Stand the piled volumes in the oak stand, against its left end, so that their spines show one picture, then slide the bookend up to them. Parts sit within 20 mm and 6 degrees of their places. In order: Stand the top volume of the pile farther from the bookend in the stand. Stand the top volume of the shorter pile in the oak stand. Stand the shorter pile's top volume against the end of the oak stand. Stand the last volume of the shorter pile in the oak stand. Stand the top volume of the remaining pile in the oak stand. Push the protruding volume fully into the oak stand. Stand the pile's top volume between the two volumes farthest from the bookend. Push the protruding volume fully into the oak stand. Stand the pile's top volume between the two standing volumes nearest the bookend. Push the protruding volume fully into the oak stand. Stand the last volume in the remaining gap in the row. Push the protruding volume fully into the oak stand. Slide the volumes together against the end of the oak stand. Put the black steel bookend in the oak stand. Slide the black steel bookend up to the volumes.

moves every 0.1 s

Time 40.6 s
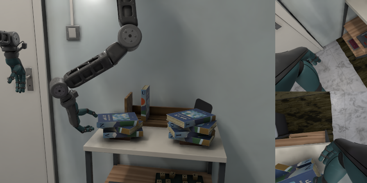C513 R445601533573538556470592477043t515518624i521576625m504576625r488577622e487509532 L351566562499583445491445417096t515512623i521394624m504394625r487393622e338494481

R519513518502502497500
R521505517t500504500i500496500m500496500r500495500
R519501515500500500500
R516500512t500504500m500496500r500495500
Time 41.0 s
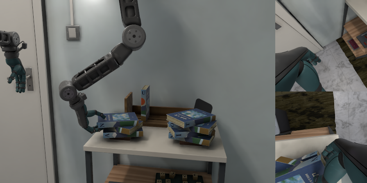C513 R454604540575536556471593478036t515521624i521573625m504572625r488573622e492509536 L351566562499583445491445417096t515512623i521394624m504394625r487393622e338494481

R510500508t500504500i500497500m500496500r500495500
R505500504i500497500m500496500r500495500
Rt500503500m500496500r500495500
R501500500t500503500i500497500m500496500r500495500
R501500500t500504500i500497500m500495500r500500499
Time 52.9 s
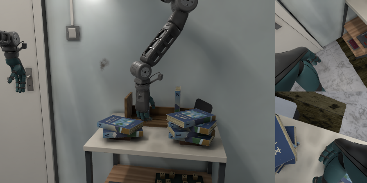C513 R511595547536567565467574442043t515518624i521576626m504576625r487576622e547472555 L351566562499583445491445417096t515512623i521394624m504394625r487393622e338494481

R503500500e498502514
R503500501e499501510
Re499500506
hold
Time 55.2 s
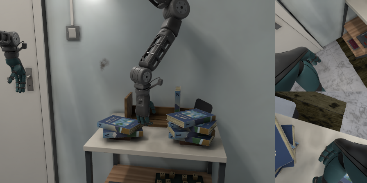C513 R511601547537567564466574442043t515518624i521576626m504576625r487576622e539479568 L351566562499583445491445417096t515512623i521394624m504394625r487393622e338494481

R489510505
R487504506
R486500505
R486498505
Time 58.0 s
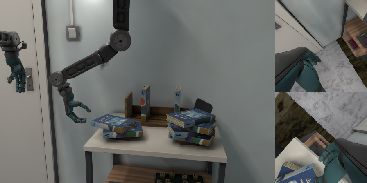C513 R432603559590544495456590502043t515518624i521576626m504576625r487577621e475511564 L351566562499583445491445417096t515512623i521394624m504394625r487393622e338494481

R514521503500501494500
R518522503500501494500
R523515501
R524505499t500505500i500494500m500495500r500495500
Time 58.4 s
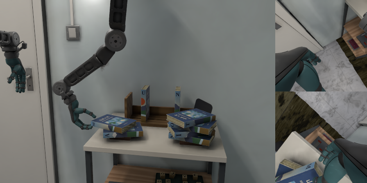C513 R439610560593537494463593502043t515518624i521576626m504576625r487577621e471511563 L351566562499583445491445417096t515512623i521394624m504394625r487393622e338494481

R526500498500500500500
R524500499i500494500m500495500r500495500
R518500499t500504500i500494500m500495500r500495500
R512500499i500494500m500495500r500495500
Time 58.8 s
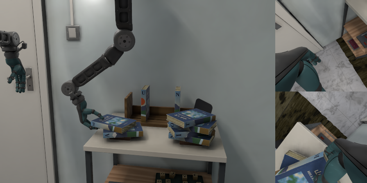C513 R448611560593537494463593502033t515522624i521569626m504570625r487572621e481511563 L351566562499583445491445417096t515512623i521394624m504394625r487393622e338494481

R506500499t500504500i500494500m500495500r500495500
Rt500504500i500500499m500495500r500495500
R501500500t500499500m500495500r500495500
Rt500502500i500497500m500499500r500499500
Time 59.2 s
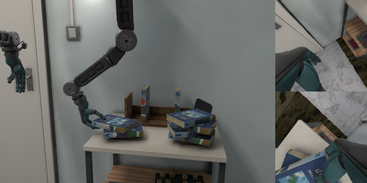C513 R450611560593537494463593502027t515524625i521566625m504565626r487566622e482511563 L351566562499583445491445417096t515512623i521394624m504394625r487393622e338494481

Rt501515496i500489498m500496498r500497499
R500498500t502529491i500483495m500493496r501496499
R500494500t504536486i499479492m500490495r501494498
R499490500
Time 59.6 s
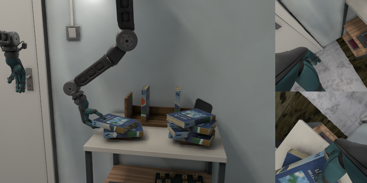C513 R451610560593536494464593502023t515526624i521564625m504564625r488565622e483511563 L351566562499583445491445417096t515512623i521394624m504394625r487393622e338494481

R500487500i499479492m500490496
R500485500t503534486
R502483500e512497506
R504482500500500500500
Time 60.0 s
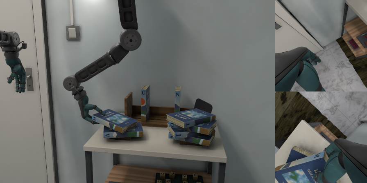C513 R451604559593537494463593502021t517526624i522563625m504562624r488563621e488510565 L351566562499583445491445417096t515512623i521394624m504394625r487393622e338494481

R505483501
R506484500500500501500
R504486500
R504490500
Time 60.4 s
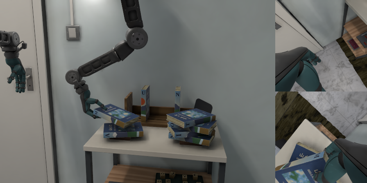C513 R453597559592539494461592503021t517526624i522563625m504562624r488563621e495508566 L351566562499583445491445417096t515512623i521394624m504394625r487393622e338494481

R501495500
R501498500
Rt501535486m501492498r500498500
hold
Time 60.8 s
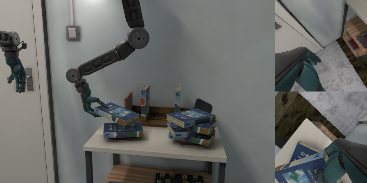C513 R454596559592539494461592503021t517526624i522563625m504562624r488563621e496508566 L351566562499583445491445417096t515512623i521394624m504394625r487393622e338494481

R500499500500500500500
R502495499500500503500
R506489498501500506500
R513481497503499512500
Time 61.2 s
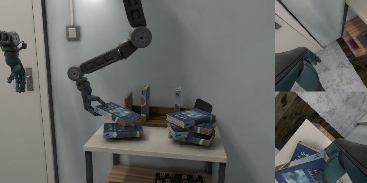C513 R454594559590543494458591503021t517527624i522563625m504563625r488563621e501507566 L351566562499583445491445417096t515512623i521394624m504394625r487393622e338494481

R519474496504499517500
R527468494505499522500
R531465493506499526500t500535485r500496499
R534464491506498527500
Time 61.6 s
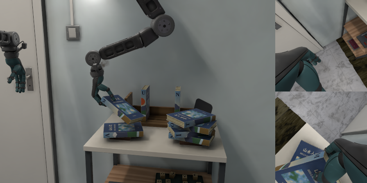C513 R462584557574567499433574508021t517526624i522563625m504563625r488563621e528491565 L351566562499583445491445417096t515512623i521394624m504394625r487393622e338494481

R534466492507498527500
R530470496510497526500
R526475500513496524500
R518484503514495520500
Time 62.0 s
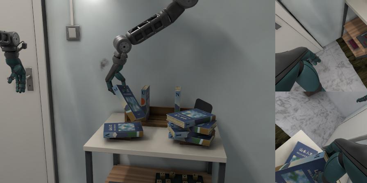C513 R475571555542590512410541512021t516526624i522563625m504563625r487563621e551462563 L351566562500583445491445417096t515512623i521394624m504394625r487393622e338494481

R511491505514495516500
R508496507515495515500
R508498508516495514500
R508500508516495514500
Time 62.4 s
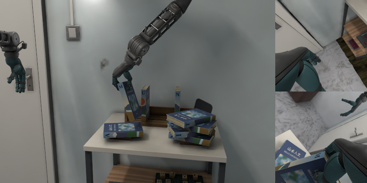C513 R479568559515592537401511511022t516526624i522563625m504563625r487563622e554452561 L351566562499583445491445417096t515512623i521394624m504394625r487393622e338494481

R506502509516496514500
R506504509516496514500
R504504507513496512500
R502503504509497508500
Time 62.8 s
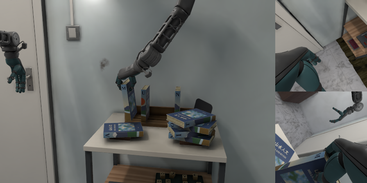C513 R481569563494583556401489505022t516526624i522563625m504563625r487563622e554455559 L351566562499583445491445417096t515512623i521394624m504394625r487393622e338494481

R501501502
R500500501502500501500t499535485
hold
hold
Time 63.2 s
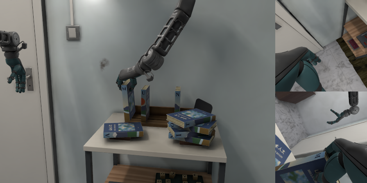C513 R481569564490580559401486503022t516526624i522563625m504563625r487564622e553456559 L351566562499583445491445417096t515512623i521394624m504394625r487393622e338494481

R501500501500500500500
R501500503499499501500
R501501505498499503500
R500502507497499503500
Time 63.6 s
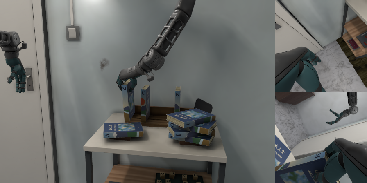C513 R481570565488581558401484503022t516526624i522563625m504563625r487564622e553456559 L351566562499583445491445417096t515512623i521394624m504394625r487393622e338494481

R500503510497499503500
R502503516497500503500
R504503524498500503500
R505504532
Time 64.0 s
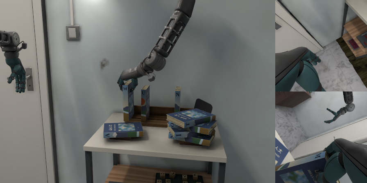C513 R482572572484583554402479503022t516526624i522563625m504563625r487564622e553456561 L351566562499583445491445417096t515512623i521394624m504394625r487393622e338494481

R506506539
R507508542r501494498
R507510542
R506513541
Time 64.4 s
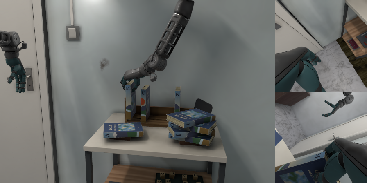C513 R484575589483583554402479503022t515526624i522563625m504563625r488564622e552457565 L351566562499583445491445417096t515512623i521394624m504394625r487393622e338494481

R506514539
R506513534
R504512524
R501511514
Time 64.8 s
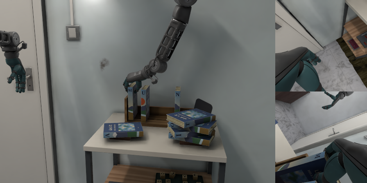C513 R486581604483583554402479502022t515526624i522563625m504563625r488564622e550462568 L351566562499583445491445417096t515512623i521394624m504394625r487393622e338494481

R500508506
R500506502500500500500t499527491i498484495m500494498r500496499
Rt499509498i499495499m500498500r500499500
Rt500499500i500501500m500501500r500501500
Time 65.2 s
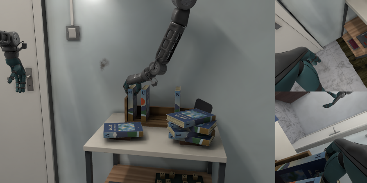C513 R486584605483583553402478502022t515526624i521563625m504563625r488564622e548464569 L351566562499583445491445417096t515512623i521394624m504394625r487393622e338494481

R500501501t500497500i501503500m500503500r500503500
Rt500496500i501505500m500505500r500505500
Rt499494500i500510500m500509500r500509500
Ri500507500m500507500
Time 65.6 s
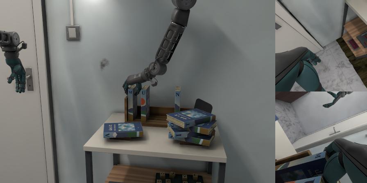C513 R486584605483583554402479502033t515521625i522569625m504569626r488569622e548465569 L351566562499583445491445417096t515512623i521394624m504394625r487393622e338494481

Rt500498500i499504500r500504500
Rt500501500
Rt500502500
R500499499t500500499i500501500m500501500r500501500
R499495494t500499500
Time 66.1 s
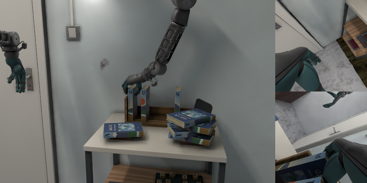C513 R486584605483583553402479502039t515520624i521573625m504573626r488574622e548464568 L351566562499583445491445417096t515512623i521394624m504394625r487393622e338494481

R498491489t500499500m500501500
R497485481i500501500
R495480476
R496482478
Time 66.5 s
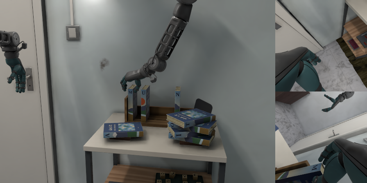C513 R485578598484583553402479503040t515519624i521574625m504574626r488574622e551459566 L351566562499583445491445417096t515512623i521394624m504394625r487393622e338494481

R497488485
R498494493
hold
hold
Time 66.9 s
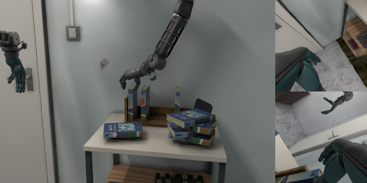C513 R484575594483583554402479503040t515519624i521574625m504574626r488574622e552456566 L351566562499583445491445417096t515512623i521394624m504394625r487393622e338494481

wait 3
Rt500499500i500501500m500501500r500501500
R497502496500500497500m500502500r500502500
R493505490499499493500i500501500
R488509482498497488500
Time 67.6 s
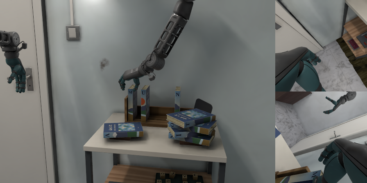C513 R483576592487584553401484502042t515518624i521575625m504576626r488576622e552457565 L351566562499583445491445417096t515512623i521394624m504394625r487393622e338494481

R484512477498497485500
R482513475498497484500
R483512476498496485500e494516494
R484512477498496485500e492518498
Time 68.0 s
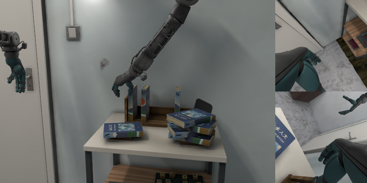C513 R477581583502586551400503499043t515518624i521575625m504576626r488576622e550463562 L351566562499583445491445417096t515512623i521394624m504394625r487393622e338494481

R483513476498497484500e489523501
R481517471498496481500e484531501
R478519467498495477500e476539500
R476521462497495475500
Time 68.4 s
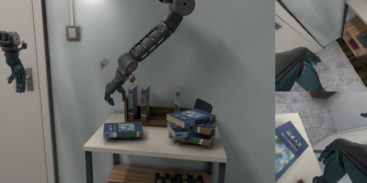C513 R470587572521584549404528493043t515518624i521575625m504576626r488576622e543476562 L351566562499583445491445417096t515512623i521394624m504394625r487393622e338494481

R474523459496495474500
R474524459496495473500
R473523459496494473500
R474523460496494473500
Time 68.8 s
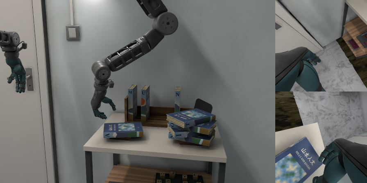C513 R459598552552571548426566483043t515518624i521576625m504576626r488576622e523497556 L351566562499583445491445417096t515512623i521394624m504394625r487393622e338494482

R475523460496495474500
R477521464497496476500
R480518470498497480500
R486513478498498486500
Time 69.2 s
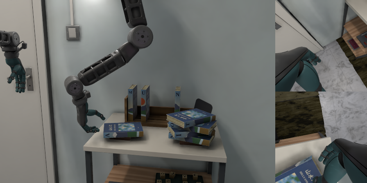C513 R450606537570551550455586476043t515518624i521576625m504576626r488576622e495509545 L351566562499583445491445417096t515512623i521394624m504394625r487393622e338494482

R491508486498498491500
R497504494
R499501498
hold
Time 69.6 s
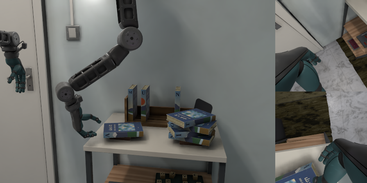C513 R447608534573545551463589474043t515518624i521576625m504576626r488576622e487510542 L351566562499583445491445417096t515512623i521394624m504394625r487393622e338494482

hold
R503508503501501499500
R506517506
R510521510501502498500
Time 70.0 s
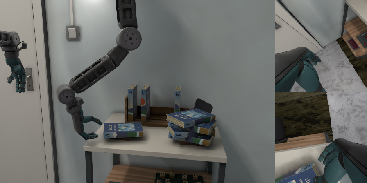C513 R449611535574544550464590475043t515518624i521576625m504576626r488576622e485511542 L351566562499583445491445417096t515512623i521394624m504394625r487393622e338494481

R515520512501502498500
R519513513
R521505513t500506500i500495500m500494500r500494500
R523501515m500496500e521499512
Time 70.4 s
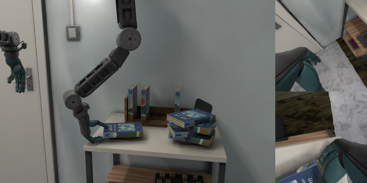C513 R456617540576543549465590476039t515519624i521575625m504572625r488575622e487511544 L351566562499583445491445417096t515512623i521394624m504394625r487393622e338494481

R521500515i500495500m500495500r500494500e519498512
R515500511t500504500i500495500m500495500r500494500e514498508
R510500505t500504500i500499500m500495500r500494500
R510500505501500499500t500501500r500494499
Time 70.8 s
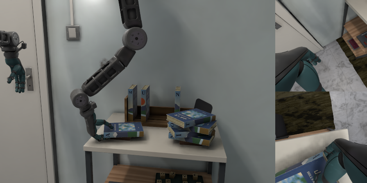C513 R461617543575544549464590476030t515524625i521569626m504569625r487568622e493510548 L350566562499583445491445417096t515512623i521394624m504394625r487393622e338494481

Rt500499500i500501500m500495500r500500499
hold
R510501506
Rt500501500
R510500506502500497500t500507498i500496499m500498499
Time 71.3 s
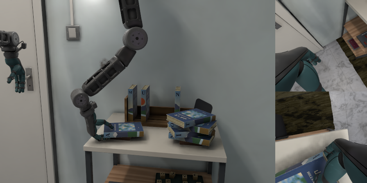C513 R461617543575544549463590475031t515523625i521570626m504569625r487569622e493510548 L350566562499583445491445417096t515512623i521394624m504394625r487393622e338494481

R509497506503500496500t502520494i499489497m500495498r500497499
R509495505503500494500t503531489i499482495m501490497r500495499
R508493505503500494500t503533488i499482495m501485496r501494498
R508491505503500495500t503530489m501482495
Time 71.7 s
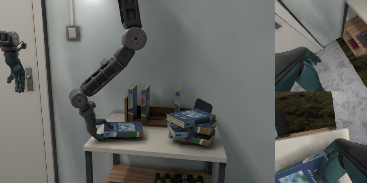C513 R461615543576540550467592477025t516530623i521568625m504572625r487568621e492510547 L350566562499583445491445417096t515512623i521394624m504394625r487393622e338494481

R510489506i500481494r501494498
R508489504501501499500t502531487i500479493m500489497r500496499
R502489501500500501500t501533486r500498500
R502489501500500501500
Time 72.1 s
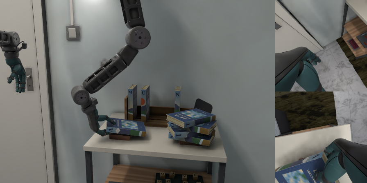C513 R464611545577538551468592479022t517529624i521566624m504565624r488565620e497509548 L351566562499583445491445417096t515512623i521394624m504394625r487393622e338494481

R503491502500500500500
R502494502
R501497501500500500500
hold
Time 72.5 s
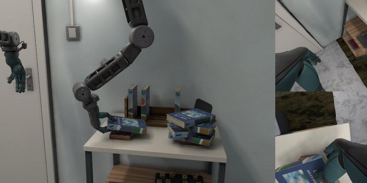C513 R465608546577539550467592478022t517529624i521566624m504565624r488565621e500508549 L351566562499583445491445417096t515512623i521394624m504394625r487393622e338494481

R500499500500500499500
Rt500534485i499482494r500497500
hold
R501496501500501502500
